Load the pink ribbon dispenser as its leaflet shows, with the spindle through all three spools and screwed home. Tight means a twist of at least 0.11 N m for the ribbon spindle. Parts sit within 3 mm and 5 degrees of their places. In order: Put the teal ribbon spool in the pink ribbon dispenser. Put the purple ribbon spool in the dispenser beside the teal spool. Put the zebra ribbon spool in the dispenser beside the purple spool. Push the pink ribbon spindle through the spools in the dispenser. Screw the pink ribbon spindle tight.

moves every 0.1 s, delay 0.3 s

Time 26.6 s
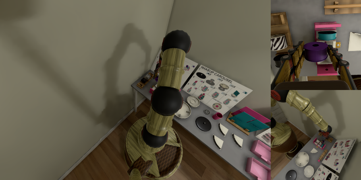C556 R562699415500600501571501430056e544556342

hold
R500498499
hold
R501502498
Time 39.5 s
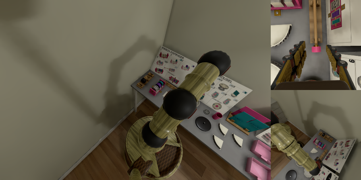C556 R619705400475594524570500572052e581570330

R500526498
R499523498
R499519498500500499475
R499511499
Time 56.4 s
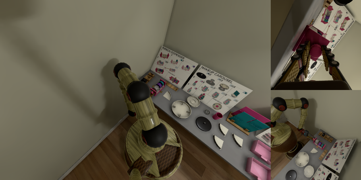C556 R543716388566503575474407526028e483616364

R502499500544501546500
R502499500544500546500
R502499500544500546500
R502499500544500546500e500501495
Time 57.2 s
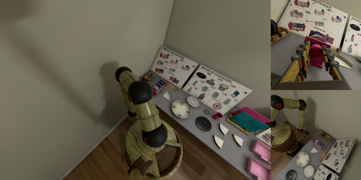C556 R543716388569495572572492431028e485618358

R502499500544500546500
R502499500544500546500
R502499500544500546500
R502499500544500546500
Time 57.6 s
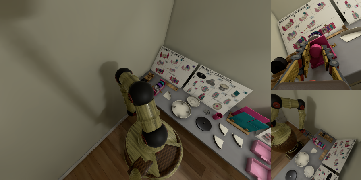C556 R543716388572496570551571452028e486616354

R501499500544500545500
R501499500542500543500
R501499500537500538500
R501499500526500527500
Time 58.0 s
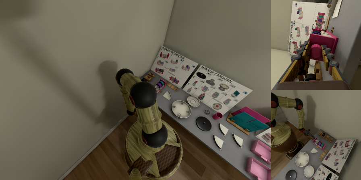C556 R543716388573499569501600500028e489613348

R501499500515500515510
R501498500506500506509
hold
hold
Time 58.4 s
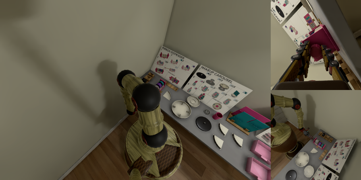C556 R543716388572502569458581541028e491611344

hold
hold
R501499499
hold
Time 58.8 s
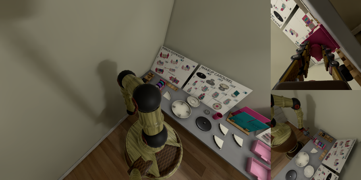C556 R543716388572502569456578544032e491611344

R500499499499500499500
R500498499492500492500
R500498499483500482500
R500499499472499470500
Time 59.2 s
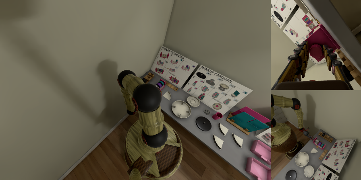C556 R543716388572502569456578544037e491611344

R500499498463499461500
R500499498459499457500
R500498499458499457500
R501499499457499457500
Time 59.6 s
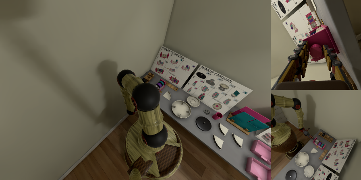C556 R543716388572500569482597518037e489613347

R500498499457499457500
R500498499457499457500
R500498499457499457500
R500499499457499457500
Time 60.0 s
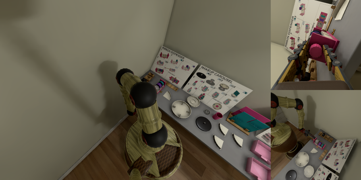C556 R543716388571499571546576455037e487614352

R500499498457500456500
R500499499457500456500
R500498499458500456500
R501498499458500456500
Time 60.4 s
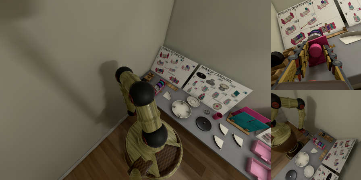C556 R542716388569500572572501431037e485614356

R501499499458500456500
R500499499458500456500
R500499499458500456500
R500498499458500456500
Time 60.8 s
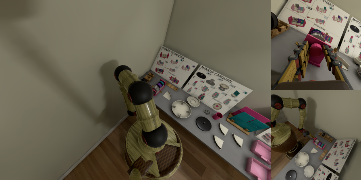C556 R543716387570500572553433449037e483615360

R500498499458500457500
R501498499461500459500
R500498499465500463500
R500499499476500474500
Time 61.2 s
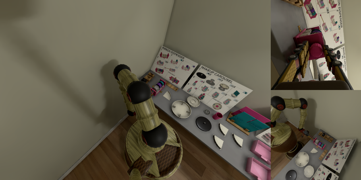C556 R543716387570500572499400501037e482616362

R500499499487500486486
R501499499495500495500
hold
hold
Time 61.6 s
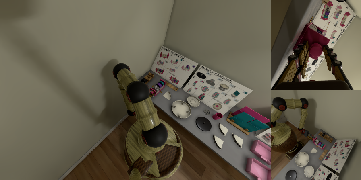C556 R543716387570500571457420542037e481617364

R500498499500500500500
hold
hold
R500499498500500500494
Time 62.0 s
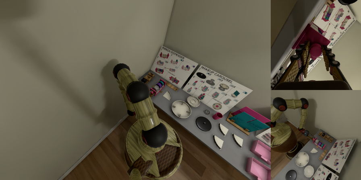C556 R543716388570500571456421543028e481616364

hold
hold
hold
hold
hold
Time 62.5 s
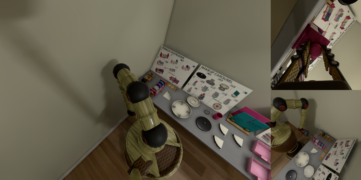C556 R543716388570500571456422543028e481616364

hold
R500499498508500509500e499502501
R500499498518500519500
R500499498529500530500
R500499498537500538500
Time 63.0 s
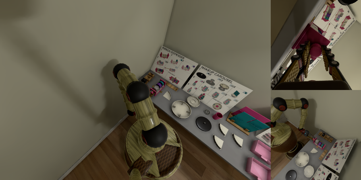C556 R543716388570500571462416538027e481617364

R500499499542500543500
R500499499543500545500
R500499499543500545500
R500499499543500544500
